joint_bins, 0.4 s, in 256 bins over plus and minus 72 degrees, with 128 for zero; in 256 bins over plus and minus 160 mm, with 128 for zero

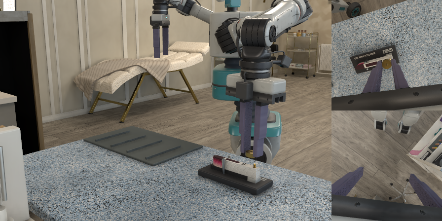R joints 114 17 -84 98 -65 98 -96, 372 -20 234, 0 0 -100, 0 100 0, 128. L joints 64 136 -93 68 -64 78 163, -53 755 94, 1 -1 -100, -80 60 -1, 25. Torso joints 372. Camera -80 1610 387, 25 -94 -23, -97 -26 -1

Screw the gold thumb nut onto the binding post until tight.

128 128 128 128 128 128 128 255 130 127 125 124 129 128 127 41 128
